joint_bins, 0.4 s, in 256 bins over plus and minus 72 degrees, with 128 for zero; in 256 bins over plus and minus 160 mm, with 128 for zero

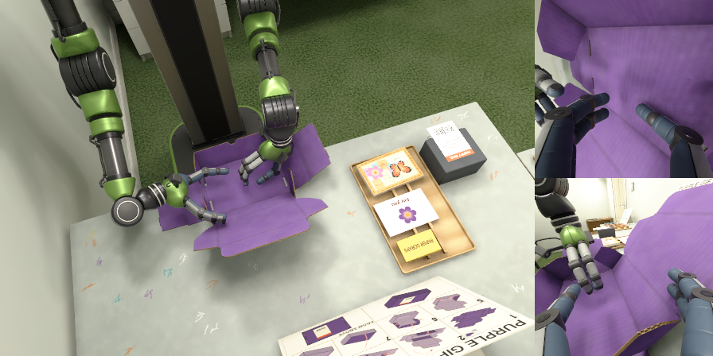R joints 3 21 44 67 -108 -23, 543 -21 90, 30 92 -25, 95 -30 2, 120, tips 0 -69 146, 12 68 147, -12 68 147. L joints -8 0 89 2 -80 -75, 497 72 33, 18 -67 -72, 0 73 -68, 36, tips 0 25 144, 12 -28 146, -12 -27 146. Torso joints 701. Base. Camera 1008 31 974, -47 7 -88, 29 95 -8

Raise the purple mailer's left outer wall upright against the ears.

130 119 141 128 125 130 243 128 128 128 128 128 128 128 128 128 128 128 127 128 129 128 94 128 132 129 128 128 128 128 128 128 128 128 128 128
